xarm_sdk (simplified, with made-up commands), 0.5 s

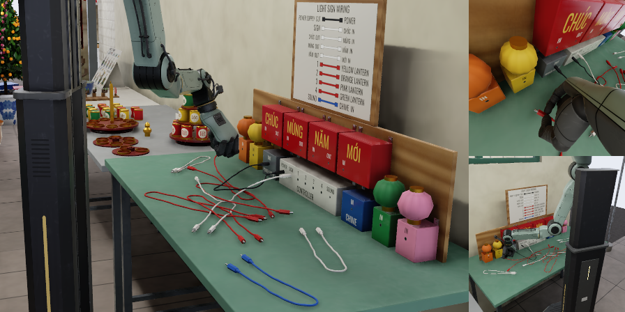R 305 472 51, -8 39 -92, 71 -62 -32, 0, tips 22 43 129, 26 65 131, 8 53 79, -13 51 70. Base. Camera 313 -1598 546, 1 97 -23, 100 -1 2
arm.set_servo_cartesian([304.7, 472.0, 51.0, -160.6, -13.0, 44.5])
arm.set_gripper_position(0)
arm.move_thumb(22.3, 43.1, 128.9)
arm.move_index(25.9, 65.1, 131.2)
arm.move_middle(8.4, 53.0, 78.7)
arm.move_ring(-13.4, 50.7, 70.2)
base.move(0.0, 0.0, 0.0)

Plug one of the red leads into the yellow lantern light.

arm.set_servo_cartesian([344.6, 481.1, 40.0, -157.3, -12.3, 17.3])
arm.move_thumb(25.2, 62.1, 117.9)
arm.move_index(28.5, 47.1, 118.1)
arm.move_middle(8.4, 53.7, 77.8)
arm.move_ring(-13.4, 50.7, 68.5)
